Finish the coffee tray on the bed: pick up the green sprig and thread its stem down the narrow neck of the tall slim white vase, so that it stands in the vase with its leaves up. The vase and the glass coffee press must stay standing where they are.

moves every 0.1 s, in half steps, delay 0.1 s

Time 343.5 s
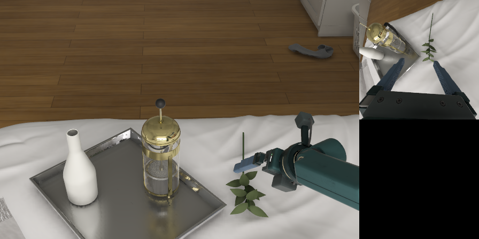C538 R540667420472576558591540492080

hold
R502502504498506502500
R504504510492514508500
R506506516486526514500
R508508520482536520500
R508510524480540522500
R510510526480544522500
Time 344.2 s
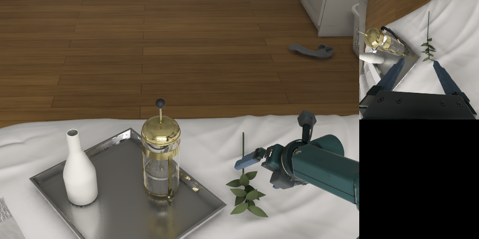C538 R541668422474578556587545478080

R508510528478544524500
R508510526478546524500
R508512526478546524500
R508512526478546524500
R508514526478546524500
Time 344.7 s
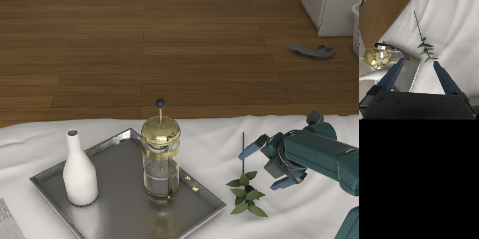C538 R542670427477583552568551448080

R508514526478546524500
R508514526480546524500
R508514526480546524500
R508514526480546524500
R506514524478546524500
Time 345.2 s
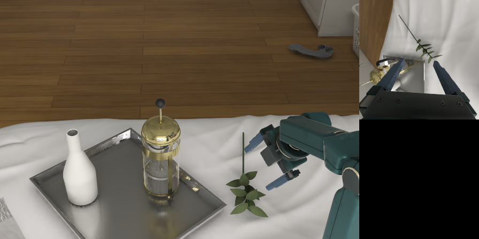C538 R544673432479586546540551424080

R506516524478544524500
R506516524478544522500
R506516524478546522500
R506516524478546522500
R506516524480546524500
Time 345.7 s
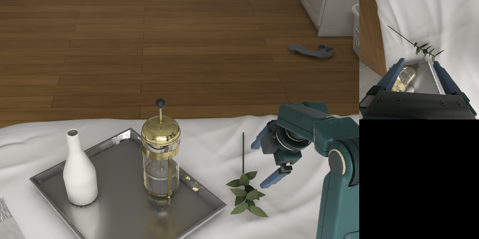C538 R545676437478589539508542410080

R504516524480546524500
R504514524480546524500
R504514524480546524500
R506514524478546524500
R506514524478546524500
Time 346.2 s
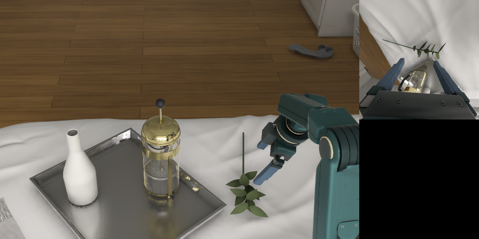C538 R546678441475591534475528407080

R504514526478546524500
R504514526480546524500
R504514526480546524500
R504512526480546522500
R504512526480546524500
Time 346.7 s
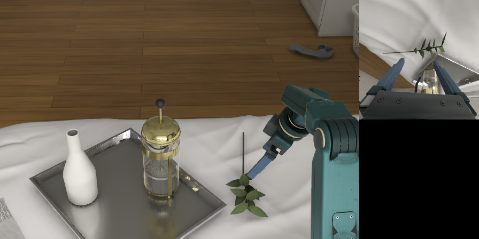C538 R547681446471591529445509417080

R504510526480546524500
R504512526478546524500
R504512526478544524500
R504512526478544524500
R502512524480544524500
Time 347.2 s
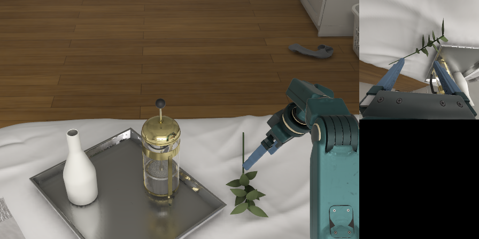C538 R547683451465590526423488437080

R502512524478546524500
R502512524478546524500
R500512524478546524500
R500512522478544524500
R498514520478544524500
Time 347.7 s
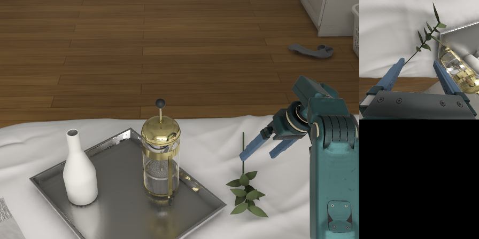C538 R547686455458588524412468465080

R498516518476544524500
R496518518476544526500
R494520516476544526485
R492520514476540524500
R492520510478536522471
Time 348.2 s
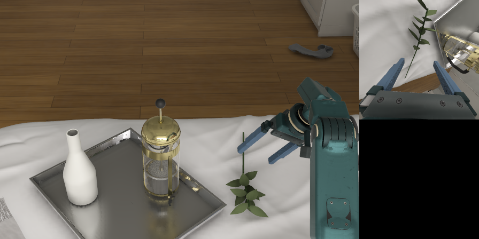C538 R547689459451584524413450497067

R492518506482530518500
R494514504486522514485
R496510502490516508500
hold
hold
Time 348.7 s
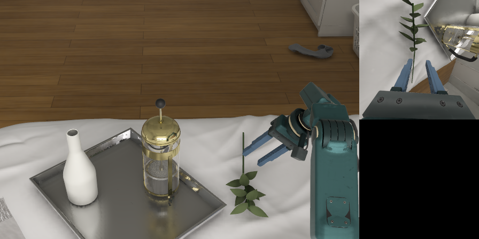C538 R546692460447581523420443518036

hold
hold
R498506500500500500492
R492526504
R484552508
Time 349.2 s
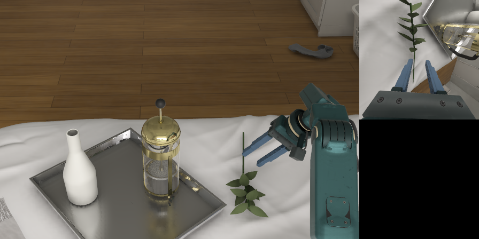C538 R545693460447581524420442519028

R478566510
R478570510
R480560508
R484550506
R490536504
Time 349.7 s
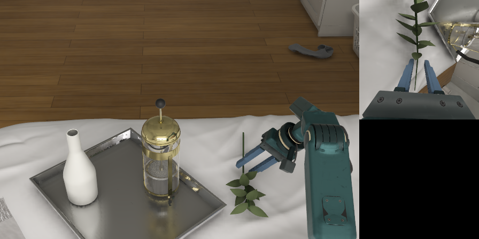C538 R541704462447581523420442519028

R492524504500500500478
R496512502
hold
R500502500500500500497
hold
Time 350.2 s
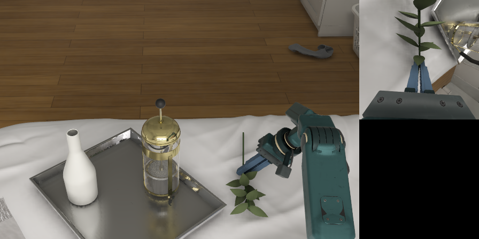C538 R540707462447581523421442519003

hold
R496474500496506506508
R494446500492510514500
R488408504488518524500
R482382506486524532500
R474366510484528538500
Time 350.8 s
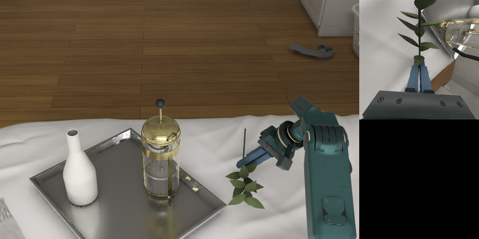C538 R539697463441577524428437528003

R466360514482530542500
R458360516482530544500
R450362515482530544500
R442362515482530544500
R434364515482528544500
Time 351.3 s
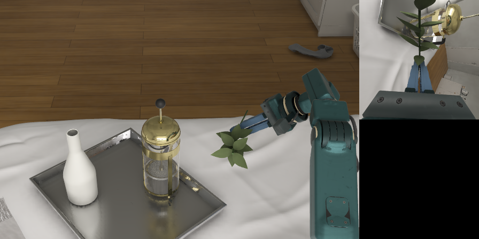C538 R531670465427562529455425548003

R424364515482528546500
R414366515482528546500
R404372511480528546500
R396376509478526544500
R388382503476526544500
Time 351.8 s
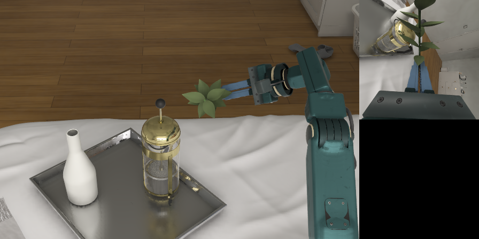C538 R515646468418544536487424563003

R384386497476524544500
R380392489474524544500
R380400481472524544500
R380408471470522544500
R380414465468520544500
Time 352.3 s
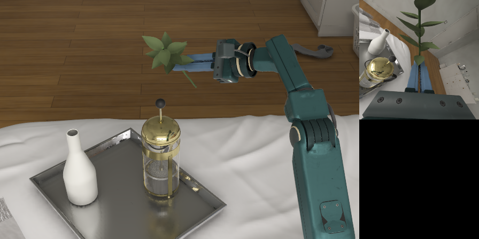C538 R493626466415528544518437575003

R382422457468518542500
R385430449466516542500
R389438443464514542500
R393446437462512542500
R397454433462508542500
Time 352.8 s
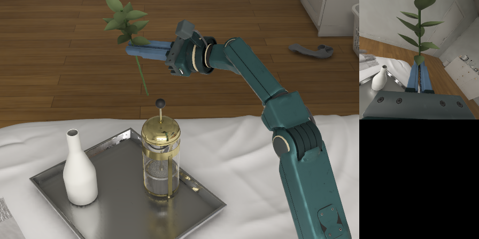C538 R471613457414516548540463584003

R401464431462506540500
R411474435466504536500
R423482439468504532500
R441488449476502526500
R456492462482502520500
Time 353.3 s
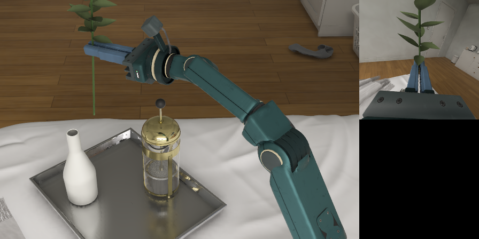C538 R455608445413507549549492587003

R472496476488500514500
R484498486
R492500494
hold
hold
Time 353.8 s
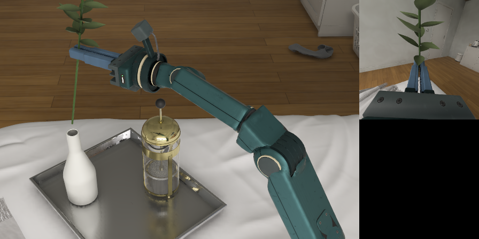C538 R451607442413504549549500587003

hold
R492512504498500496500
R486524506496500492500
R480536510492500490500
R478542512492500488500
R476546514492502486500
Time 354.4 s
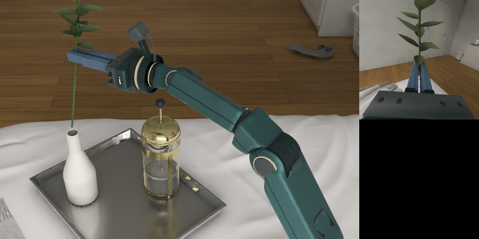C538 R449611443413508549549500587003

R474550514492502486500
R474558514492500486500
R474570516492500486500
R474588516492500486500
R476602514492500486500
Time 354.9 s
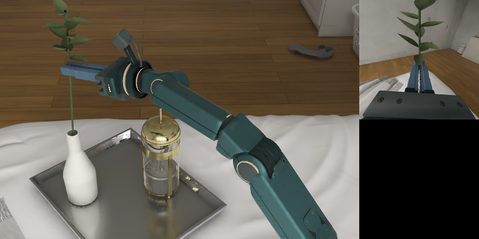C538 R444621446414519548549500587003

R480614512492500488500
R486620508494500490500
R492620506496500492500
R496612504496500494500
R500598502
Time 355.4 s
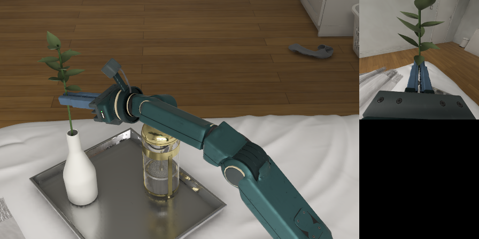C538 R441642447416526547549500587003

R500584500
R502564500
R500546500
hold
R500514500
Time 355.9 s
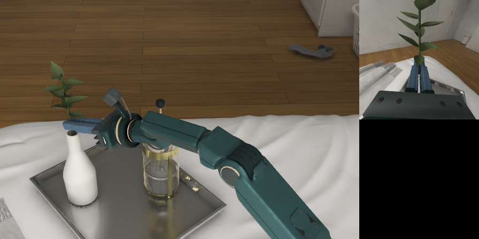C538 R440656448416528547549500587003

hold
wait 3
R500500500500500500521
hold
hold
hold
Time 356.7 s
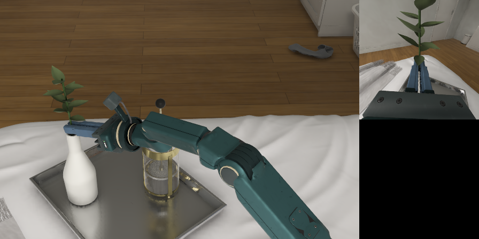C538 R441657448416528547549500587003

hold
hold
R500500500500500500516
R506500496
R512500492
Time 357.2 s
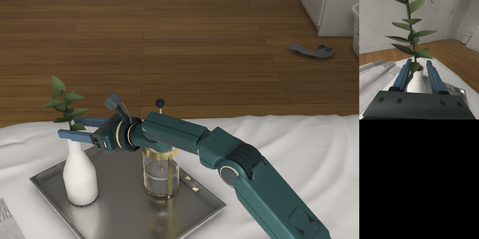C538 R441657448416528547549500587040

R522498488
R530496482
R540494478
R550490473
R568482463
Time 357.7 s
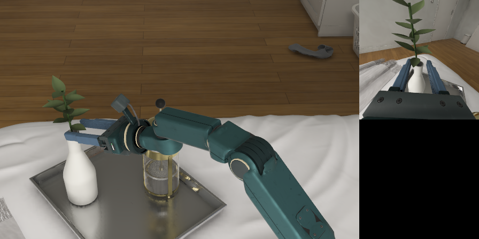C538 R446657444416528547549501587040

R582472453
R587464451
R578462455
R554472469
hold
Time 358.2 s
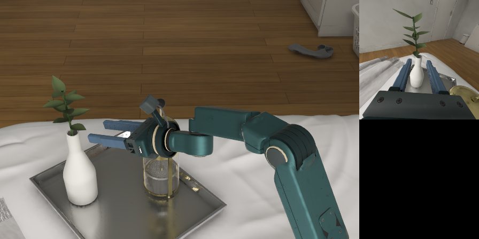C538 R461651436416528547549500587040

hold
hold
hold
hold
hold
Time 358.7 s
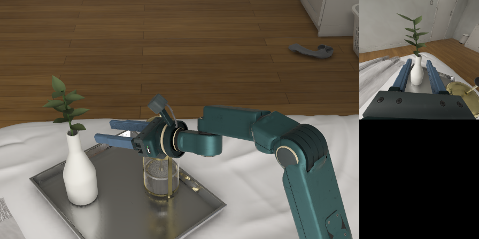C538 R462650435416528547549500587040

hold
hold
hold
hold
hold
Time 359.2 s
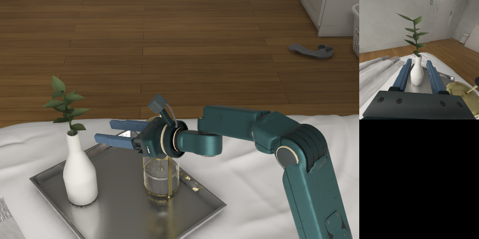C538 R462650435416528547549500587040

done
